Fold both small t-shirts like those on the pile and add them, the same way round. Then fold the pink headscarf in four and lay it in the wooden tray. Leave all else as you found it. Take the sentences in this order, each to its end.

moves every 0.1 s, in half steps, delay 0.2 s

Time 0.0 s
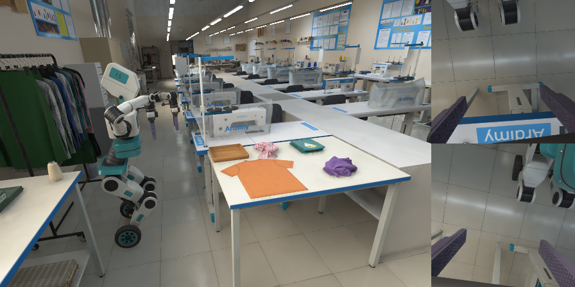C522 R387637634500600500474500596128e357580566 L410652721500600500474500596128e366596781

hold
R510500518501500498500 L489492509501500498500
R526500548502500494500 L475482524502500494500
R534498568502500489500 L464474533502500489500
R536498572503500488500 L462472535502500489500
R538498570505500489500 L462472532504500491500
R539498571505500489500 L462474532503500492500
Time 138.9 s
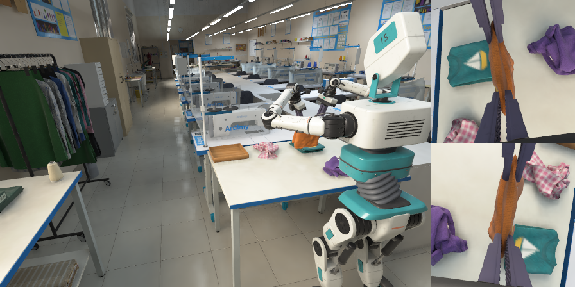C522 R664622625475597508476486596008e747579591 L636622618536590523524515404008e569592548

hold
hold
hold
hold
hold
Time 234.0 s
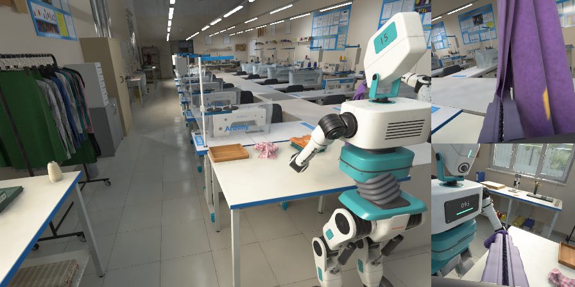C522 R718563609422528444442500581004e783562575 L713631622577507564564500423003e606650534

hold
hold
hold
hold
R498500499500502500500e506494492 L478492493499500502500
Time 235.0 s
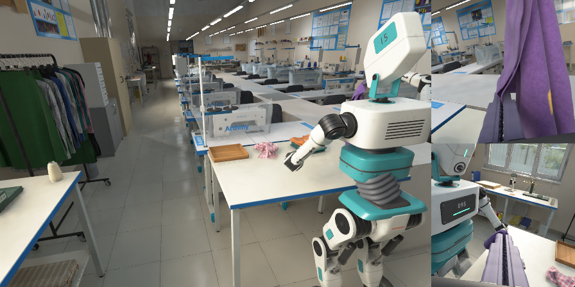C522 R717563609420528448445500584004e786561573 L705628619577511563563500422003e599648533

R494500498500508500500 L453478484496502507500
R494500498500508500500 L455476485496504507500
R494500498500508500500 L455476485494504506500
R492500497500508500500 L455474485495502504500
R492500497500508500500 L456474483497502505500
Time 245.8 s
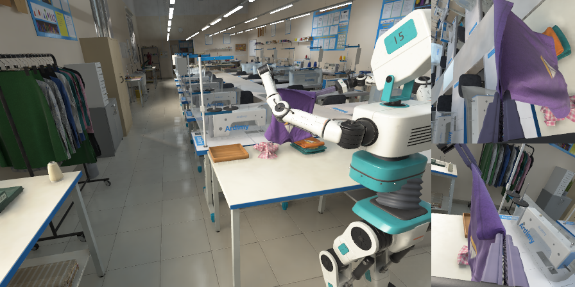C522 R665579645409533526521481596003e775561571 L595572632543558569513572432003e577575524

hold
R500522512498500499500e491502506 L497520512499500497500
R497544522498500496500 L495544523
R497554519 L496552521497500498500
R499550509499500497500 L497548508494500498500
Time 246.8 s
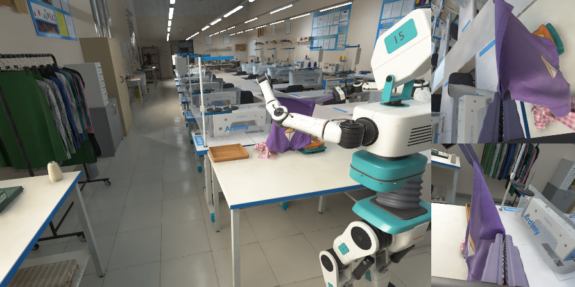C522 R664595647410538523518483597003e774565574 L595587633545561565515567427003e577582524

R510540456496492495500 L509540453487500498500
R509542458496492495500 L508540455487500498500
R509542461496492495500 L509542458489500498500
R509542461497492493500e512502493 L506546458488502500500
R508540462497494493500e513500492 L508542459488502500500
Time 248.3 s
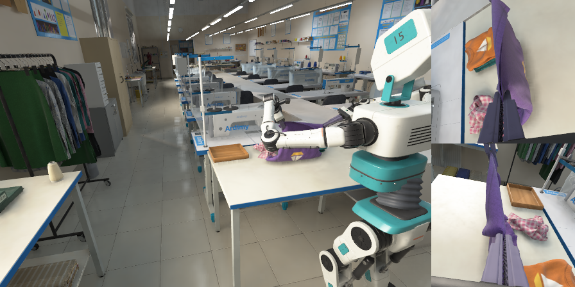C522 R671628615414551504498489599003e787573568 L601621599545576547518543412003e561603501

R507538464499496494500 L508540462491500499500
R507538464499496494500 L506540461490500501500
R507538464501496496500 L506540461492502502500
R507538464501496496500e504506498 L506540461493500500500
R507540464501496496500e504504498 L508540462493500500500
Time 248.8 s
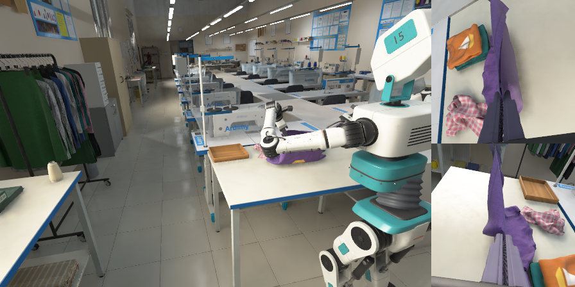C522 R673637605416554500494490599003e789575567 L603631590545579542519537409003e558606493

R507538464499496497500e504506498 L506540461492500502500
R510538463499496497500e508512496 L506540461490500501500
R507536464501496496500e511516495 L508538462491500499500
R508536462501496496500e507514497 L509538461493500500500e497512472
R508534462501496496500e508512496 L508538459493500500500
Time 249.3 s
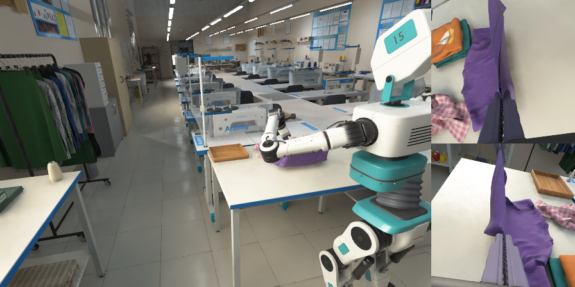C522 R675648595418557497489490599003e791577566 L605642579544582536519531407003e556609485

R508534462501496496500e505516496 L506538458493498500500
R507532464501498496500e508512496 L508536459494500501500
R506532461499498494500e504510498 L508536459494500501500
R508530459501496496500e504508498 L508534459494500501500
R509530458501496496500e505512496 L509536458496500499500
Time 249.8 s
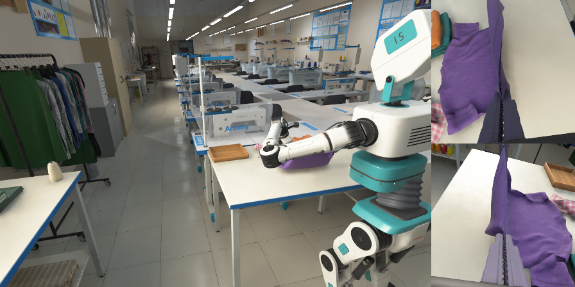C522 R677659584421560495486490598003e793582565 L608654567543585531519525405003e555611476

R509528461501498496500e504504498 L509532458496500499500
R509528461501498496500e500504500 L508532455496500499500
R508526459501498496500e495498504 L508534455496500499500
R508526459501498496500e491498506 L508534455496500499500
R506524461501496496500 L508528459494500501500
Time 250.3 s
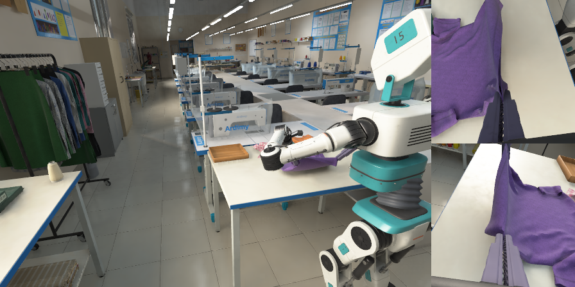C522 R679666574423563493483490598003e793583564 L610662556543586528520521404003e554609467

R505516474 L505516474
hold
hold
hold
hold
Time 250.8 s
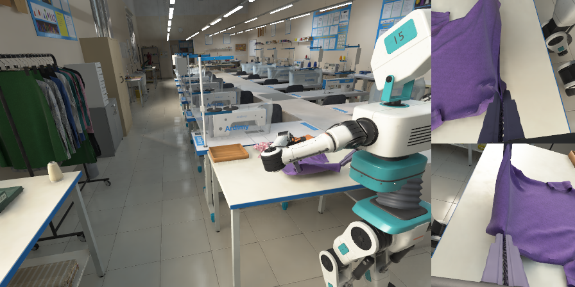C522 R681672565425566492481490598003e791582566 L612669547542587525520518404003e554607461

hold
hold
hold
hold
hold
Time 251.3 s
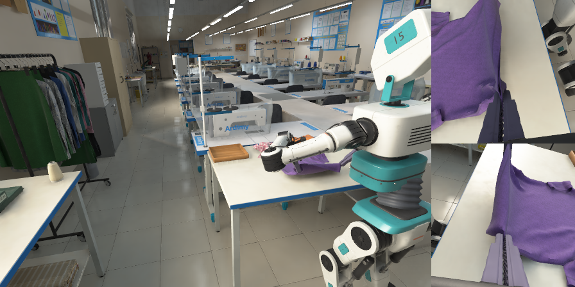C522 R681672565425566492481490598003e791582566 L612669547542587525520518404003e554607461

hold
R502500489 L501504491
R504500476e494488506 L503508481
R504500472 L504508476
R504502469e531538478 L505510474
R505506467 L507512471501500503500
R510510473 L508516469
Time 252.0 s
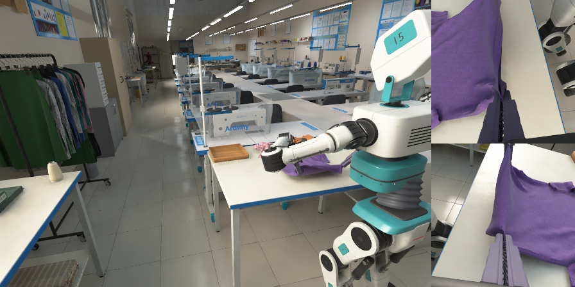C522 R681672562425566492481490598003e790580567 L612670544542587525520518404003e553606458

R505510474 L504518472
R503512478 L504518476500500500500
R502512482 L505518477501500503500
R502514487 L504520479
R501514491 L502522482
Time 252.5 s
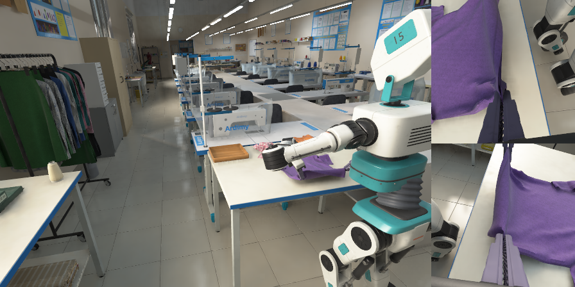C522 R683674554425566492481490598003e798591560 L614675536541587526520519404003e553602453

R502518497 L503522485502500501500
R500524500 L502524487503500502500
R498530503 L502526489506500502500
R498534506 L501528491506500502500
R499524504 L501518496504500501500
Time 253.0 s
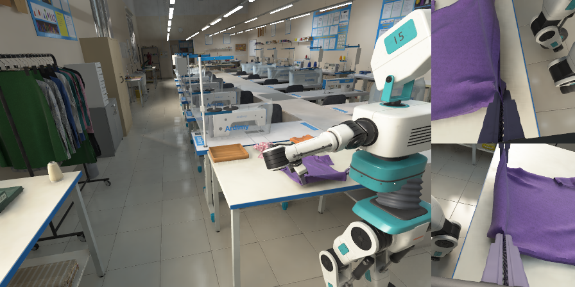C522 R683679552425566492481490598003e798595559 L615681532539588527519521404003e553600450

R501508503502500501500
hold
hold
hold
hold
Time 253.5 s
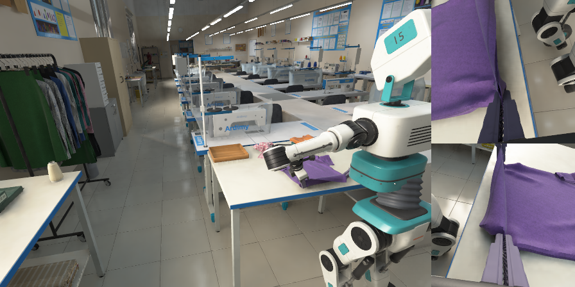C522 R683684553425566492481490598003e796598560 L615685530539587531519525405003e554600449

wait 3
R500500500500500500505 L501500498498500499510
R500500500500500500510
R503500499 L499500497497500501500
R503500499498500499517 L499500497497500501517
R503498499 L502498497496502499500
R502496501500500500503 L502496494496502499520
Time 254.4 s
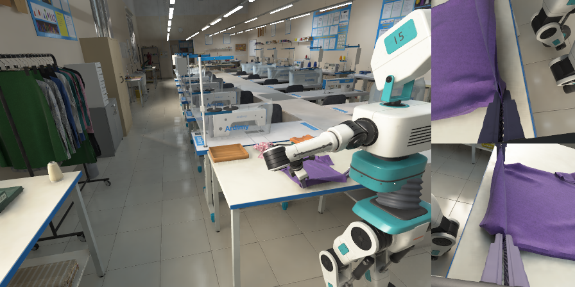C522 R683684553425566492481490598013e797598560 L615685530539587530519524405003e554600449

R508494498 L502492489491500499500
R514490493499500497500 L503488481484498499503
R520484492501500496500 L506480473479500498500
R525478490501500496505 L505476470479500498500
R527476492502500494500e532484466 L505474474481500500500
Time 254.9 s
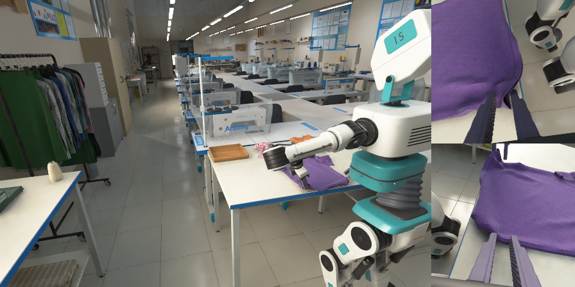C522 R685682552426566492481490598023e798596559 L616683527539589522519516403026e553600450

R524474497504498493500e533492462 L504474479483504501503
R521474504511492491500e524490470 L507474490490514501500
R515474514518486488500e517490482 L510474499499524502500
R512472522520484487500 L514476504502528504500
R512468529520484487503 L519474508504528505500
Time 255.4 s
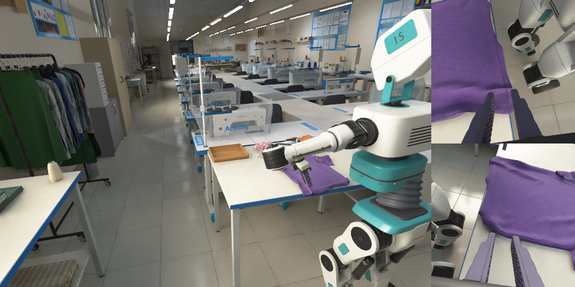C522 R692676551430571494478487597028e805591551 L617676521540591507515501401029e553601453

R511466538520484487500 L524474511505528503500
R509466542520482487500 L527474513503528502503
R506466542522482485500 L531474515502526504500
R505468547523484487500 L533476515502526504500
R502472547522484488500 L536480514503528502500
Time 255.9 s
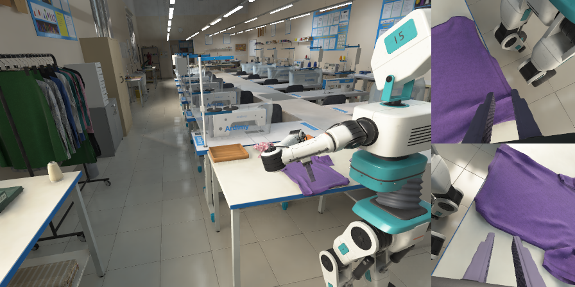C522 R695667559440580498460472588031e806588550 L623668524538593499488504401029e554609463

R502476547520484487500 L538482515503528502504
R501480546522484485500 L536486514504528505500
R499486542522484485500 L534490513504526505500
R497494537519482486500e477480528 L536492511506524502500
R495498533516480487500 L536496511507524500500
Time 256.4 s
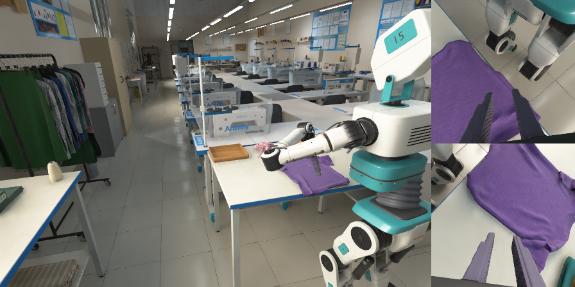C522 R696659572451587507443462573031e802584556 L633663528533594493462506408033e558617481

R496500531515480484500 L536498511507524500500
R496500531515480484500 L534498513509522501500
R496500531514478485500 L536498511509522501500
R496500531513478484500 L537498513509522501500
R496500531514480483500 L539498514510522499500
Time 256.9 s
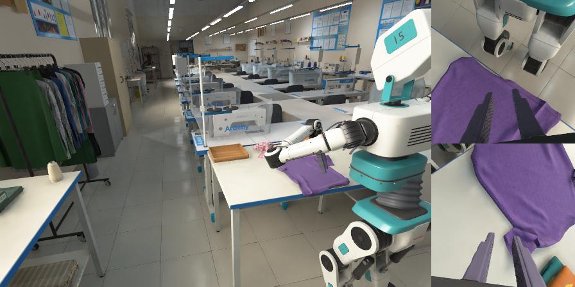C522 R695658582461591513425461554031e794579564 L642662531530595492442511419033e565621494

R496502531514480483500 L539498514510522499500
R495500530514478485500 L539498514510522499500
R495500530514478485500 L542498513507522500500
R495500530514480483500 L543498511507522500500
R493500529514480483500e461480520 L542498513510522499500
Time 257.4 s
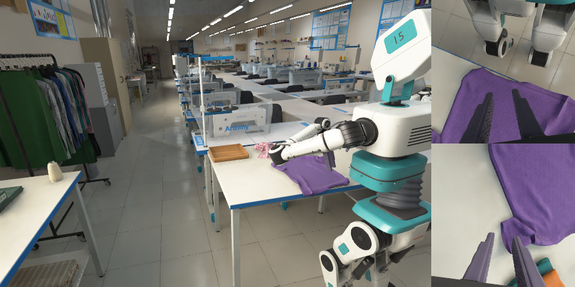C522 R694659590472594518411468532031e785576570 L653661535528596494426517435033e572623506

R491500528513478484500 L542500513510522499500
R490500529514478485500 L544500513509522501500
R490500529514478485500 L546498514509522501500
R489498528514478483500 L546498514510522499500
R487498527514480483500 L547500512510522499500
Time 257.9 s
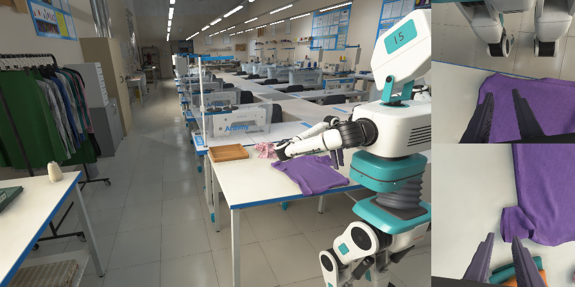C522 R692659598483595526402480509031e775572575 L665661538526597496414521454033e582623517

R487500527514480485500 L549500513510522499500
R487500527514478485500 L551500514510522499500
R486498524513480484500 L547498512508520498500
R491498513508488491500 L529498507506512499500
hold
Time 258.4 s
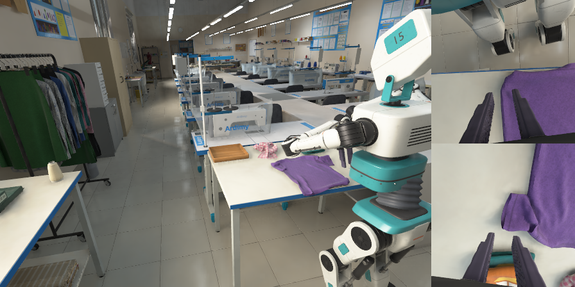C522 R688659606491593535401495486031e765570579 L678661542525597499406524476033e593622526

R500500500
hold
R499504502500500500503 L500504500499500502500
R496524507 L499524504500500507500
R494546513 L498544506501498513500
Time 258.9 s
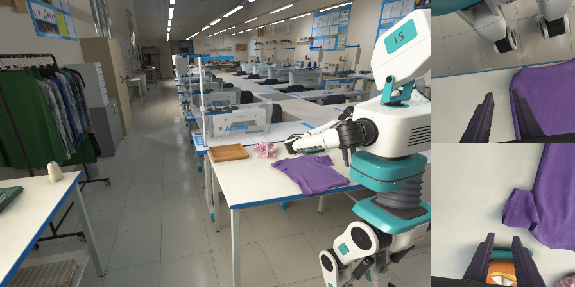C522 R687658608492592538402500481031e762569579 L682661543525597500405525481033e596621528

R493556514 L497552508499498516500
R493554514 L500552507501500517500
R493554514500498500500e480526508 L500552507501500517500
R493554514e478524507 L500552507502498516500e529514503
R493554514 L499552509502498516500
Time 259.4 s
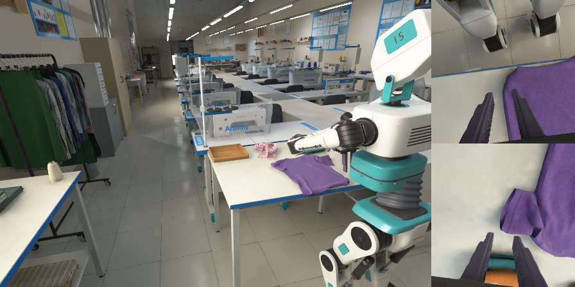C522 R686668610493592538402500481034e758576581 L682670544515599499403515481033e601622529

R493552514 L499548509500498514500
R496532509 L499528504
L500510500501500503500
hold
hold
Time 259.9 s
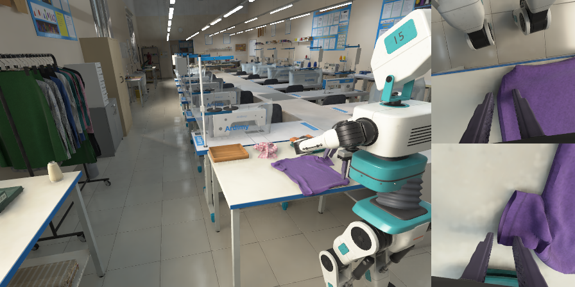C522 R684683615492592538402500480034e753583583 L682684547500600500402500479033e608625530

hold
R500502500
R500504500 L500502500
R500506500 L500504500
R500506500
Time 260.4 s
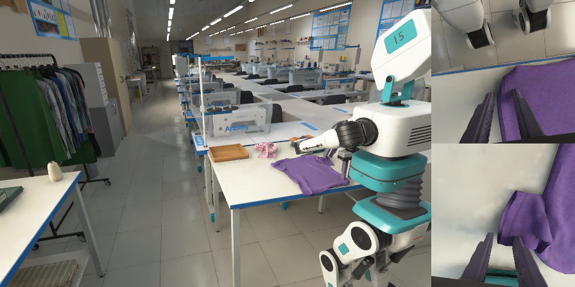C522 R684683615492592538402500480034e754583583 L682684547500600500402500480033e609625531

R500506500 L500502500
R500506500 L500502500
R500508500 L500504500
R498508499
R498506499 L500502500
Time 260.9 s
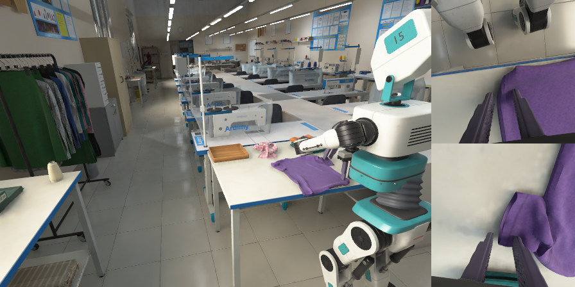C522 R684685615492592538402500480034e753584583 L682685546500600500402500480033e609625530

R500506500 L500502500
R500506500 L500502500
R500506500500500500495 L500504500500500500497
R500506500 L500504500
R501508498
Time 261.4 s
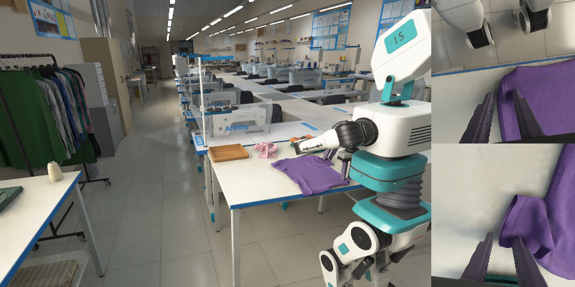C522 R684686615492592538402500480034e753585583 L682686546500600500402500480033e609625530

L500502500
R503508499498500499495 L500504500
R503508499 L497506501500500500495
R501508498499500497492 L497506501500500500490
R498508499 L497504501
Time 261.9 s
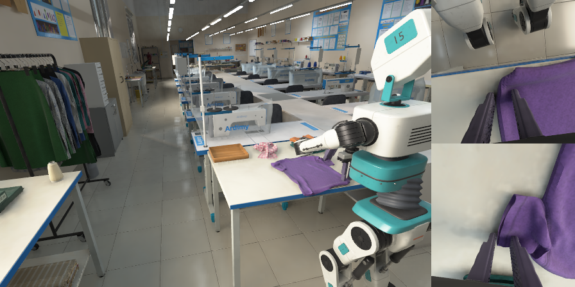C522 R683687614491592538402499480025e753585583 L681687546500600500402500479025e609626530

R498508499499500497497 L496504499500500500492
R498508499 L496506499
R498508499500500500495 L496506499500500500497
R497508498 L494504498
R498508499498502499497 L494504498498500499497
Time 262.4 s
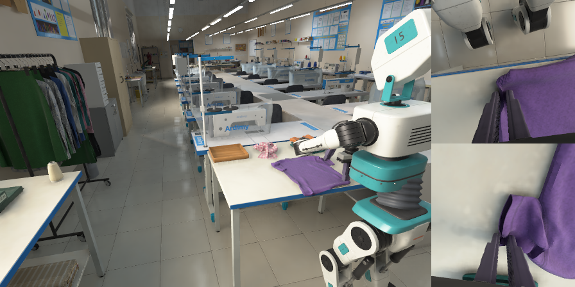C522 R683687614492592538402500480014e752585583 L681687546500600500402500479012e608626530

R497508498 L493506500
R497508498 L493506500500500500500
R497508498
R495508497 L494504498
R495508497 L493504500
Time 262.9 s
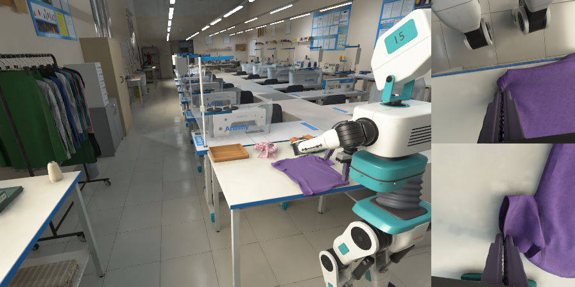C522 R681687614492592538402500480004e751585583 L679687546500600500402500480003e606626529

R495508497 L493504500
hold
hold
hold
R497484498 L496494499501500496500
R491458496 L494482498501500491500
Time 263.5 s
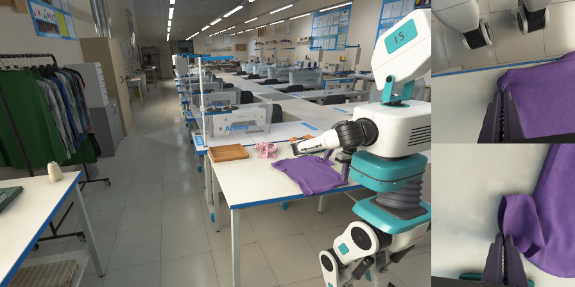C522 R680687614492592538402500480004e749586584 L678687546500600500402500480003e605626529

R484444499 L494476498503500488500
R483446496 L494476498503500488500
R477452495 L493478500502500489500
R472454496 L491478499502500489500
R466458494 L488480497502500489500
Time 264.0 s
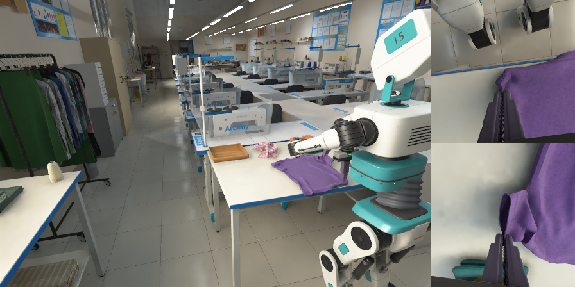C522 R678676613492592538402500480004e749580583 L677683545508600502402508480003e599625527

R459460492 L486482496502500489500
R455468492 L484486495500500488500
R452472492 L483488496500500488500
R452478490 L482490498502500489500
R449480490 L482490498503500488500
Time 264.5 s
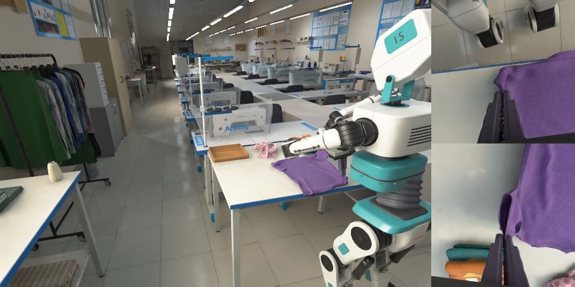C522 R669666611493592538402500480004e742575583 L674678545517598504404518480003e590624522

R447486489 L482492495503500488500
R444494490 L482496495502500489500
R444502490 L481500497502500489500
R444506490 L481502497502500489500
R446510488 L482504495500500488500
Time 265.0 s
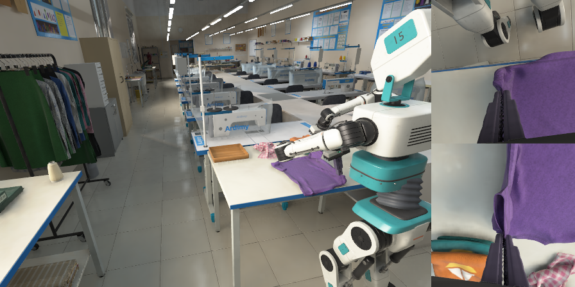C522 R655660609493592538402500480004e729574582 L669675544528596506406529480003e580624513

R447514489 L482506495500500488500
R451520491 L482508495502500487500
R452526490 L483512496503500488500
R455534492 L485514497503500488500
R461540494 L487516498503500488500
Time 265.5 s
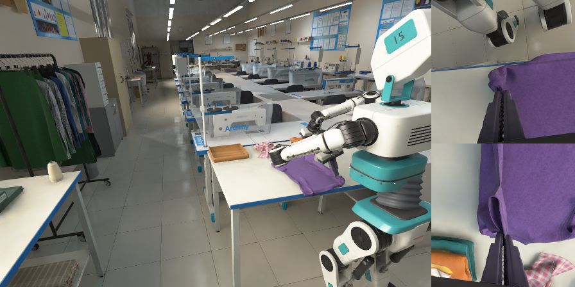C522 R638664605493592538402500480004e715579579 L663676542540591508411540481003e571624502

R470542495 L488518500502500487500
R476546496 L491520499502500487500
R482552498 L494520498503500488500
R487552498 L494520498503500488500
R492532497 L497514498
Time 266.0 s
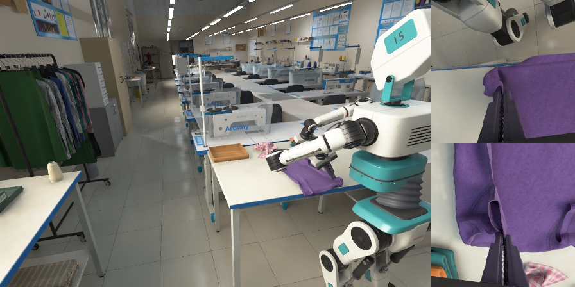C522 R629675604493592538402501480004e704587574 L660681542550586510416551482003e565624491

R498510499 L500506500
hold
hold
hold
hold
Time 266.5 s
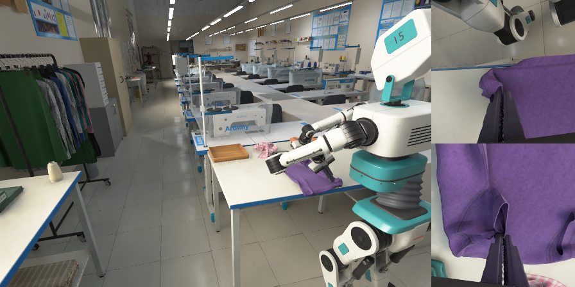C522 R627682603493592538402500480004e701592572 L659684542555583511419556483003e564625486

R498500499499500504504 L498500499499500502505
R497500501500500507508 L498500499498500506509
R497500501499500509500 L498498499499500509500
R496500499497500508514 L498498499499500509515
R494500498497500508500 L497498498499500509500
R494500498498500511500 L495498497498500511500
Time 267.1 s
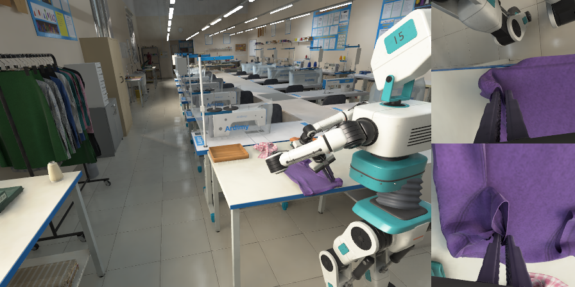C522 R627682603489592538402497480009e704592574 L659684542552584511417554483009e565625488

R488500497496500517500 L494496491496500517500
R482498495495498526504 L491496485493500524503
R474494492495498530500e539500516 L484494477493500529500
R468492494494500532500 L477492470494500532500
R462490492492500531500 L474490464495500530500
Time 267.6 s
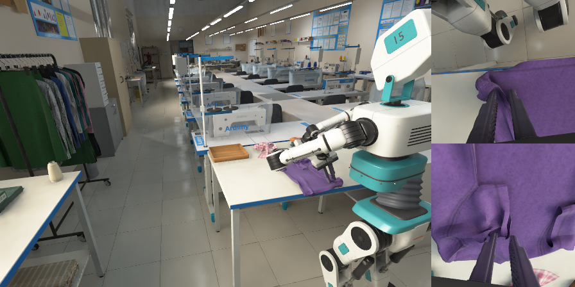C522 R624682603478591535403484480022e710593577 L657683540541591509411542481021e567625495

R463490490494500527500 L477488463494500527500
R477492495496500517500 L485492476495502518500
R492498497498500506500 L494498491497502508503
R497500501
hold
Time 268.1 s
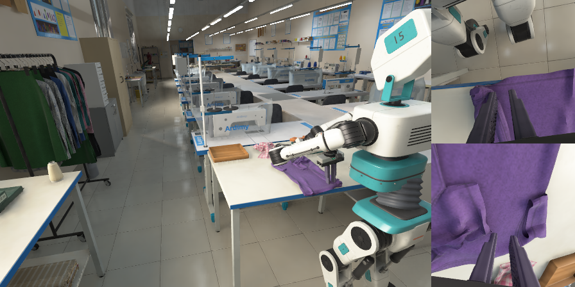C522 R615680600454583530411457482022e716595579 L651680531515599503403515480021e571623504

hold
hold
hold
hold
R513482499497498498503 L458480499503498502500
R526466498493496496505 L416460500506498506503
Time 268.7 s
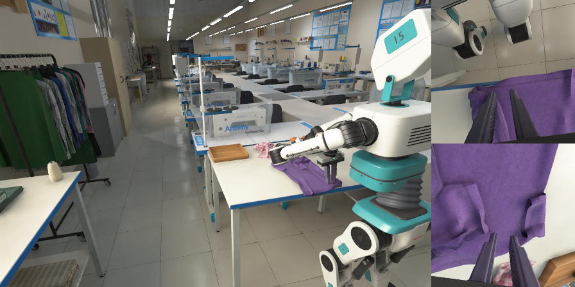C522 R615680600453583530412457482022e716595579 L651680531514599503403515480024e571623504

R529460493492496497500 L405454502506500509500
R528462487492496497507 L408458509506500509500
R530464484492496494500 L412462514504500508500
R526468479492496494500 L416464519504500508504
R524472475491496496500 L421468525505500511500
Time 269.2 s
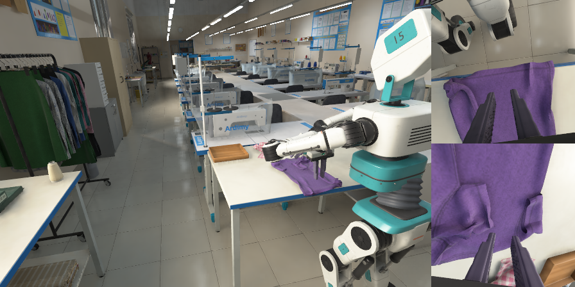C522 R621672599454586524411458482029e722589581 L632671532509599508403510480027e560612492

R521474471491496496504 L428474529505498511500
R521478468492496494500 L436480535506498509500
R517482463492496494500 L444486537506500509500
R515488459492496494500 L451492545509500508500
R513490456493496493500 L459496555510500507503
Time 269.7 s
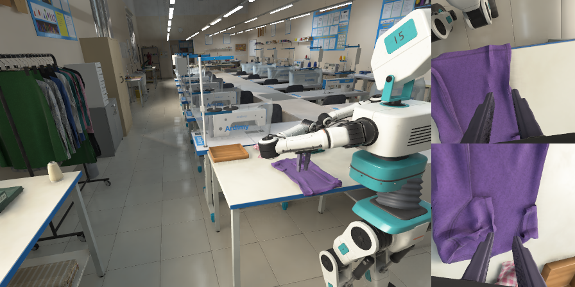C522 R627664591457589515410460481033e728584583 L611663539501599513402504480031e554602481

R514492442492496490500 L459498569511500505500
R517492427491496489500e488482497 L459500583514498504500
R519494417491496489500e486478496 L460500593515498503500
R521496411491496489500 L462500597517500504500
R519496409489496488500 L464500594517500504500
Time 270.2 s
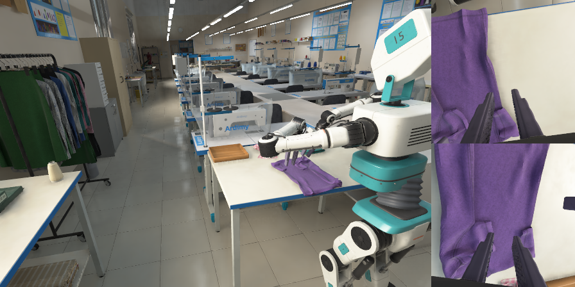C522 R631661579463592508408465481033e728580583 L600662553496598521402501480031e554602483

R518496411489498488500 L469500587515500503500
R516498417491496489500 L476500573515500503500
R511500428491496492500 L484500557514500504500
R494502436 L494502542509500504500
R477508440 L501504532504500501500
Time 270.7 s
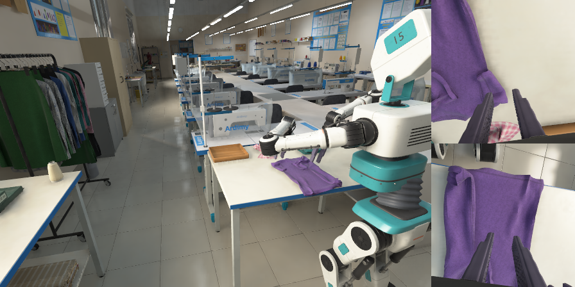C522 R636660554473596498406473481033e722577581 L590662578494594533402501480034e557604491

R456512440 L507506526
R438516442 L513508523
R425518443 L520508520
R423518449500500500500 L523508515
R452512468 L516506505
